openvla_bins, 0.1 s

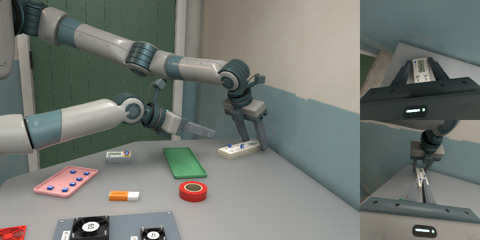R 82 37 891, 82 26 51, 46 24 -85, 15. L 243 74 990, 36 78 52, 62 22 -75, 62. Camera 332, 4 -97 -25

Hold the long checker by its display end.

128 128 128 128 128 128 30 128 128 128 128 128 128 124
